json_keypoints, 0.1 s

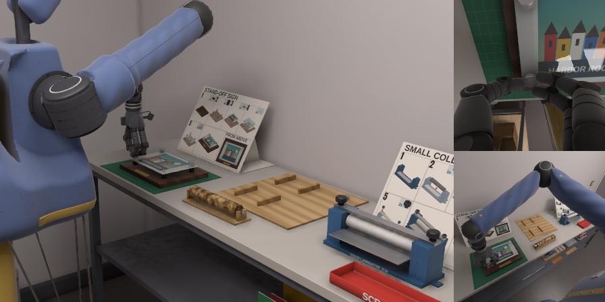R 603 303 61, -1 0 -100, -18 -98 0, 13, tips 0 -18 158, 15 19 160, -15 15 161. Camera -678 -1639 766, 64 71 -29, 74 -67 1
{"arm": {"points": [603.9, 302.6, 181.4, 606.1, 318.7, 61.4, 600.3, 286.6, 61.4], "thumb": [0.0, -17.8, 158.4], "index": [15.2, 19.3, 160.1], "middle": [-15.2, 15.2, 161.2]}}

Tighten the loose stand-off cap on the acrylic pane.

{"arm": {"points": [604.5, 303.8, 180.4, 610.1, 311.7, 60.4, 598.2, 295.7, 60.4], "thumb": [0.0, -12.7, 155.8], "index": [15.2, 14.6, 157.9], "middle": [-15.2, 8.7, 157.8]}}
